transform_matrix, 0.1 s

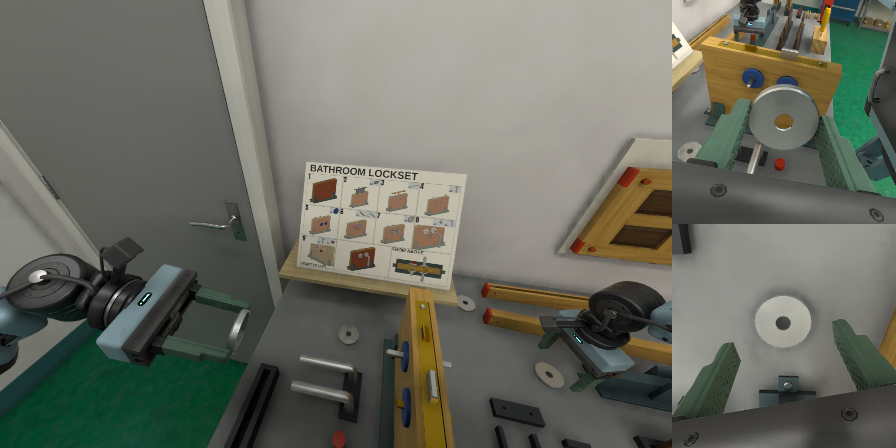R 416 -483 875, 1 0 -100, 100 10 1, 78. L 318 149 1133, -5 -96 -28, -99 8 -7, 55. Base. Head 2 35. Camera 139 3 1431, 82 3 -57, 3 -100 0
right matrix: -0.099 0.995 0.007 0.416 0.995 0.099 -0.001 -0.483 -0.002 0.007 -1.000 0.875; gripper: 0.078
left matrix: -0.094 -0.994 -0.055 0.318 -0.279 0.079 -0.957 0.149 0.956 -0.075 -0.284 1.133; gripper: 0.055
base: 0.000 0.000 0.000
head: 0.034 0.603

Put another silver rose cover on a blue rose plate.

right matrix: -0.099 0.995 0.008 0.416 0.995 0.099 -0.001 -0.482 -0.002 0.008 -1.000 0.869; gripper: 0.071
left matrix: -0.093 -0.995 -0.046 0.320 -0.238 0.067 -0.969 0.144 0.967 -0.080 -0.243 1.128; gripper: 0.045
head: 0.034 0.602
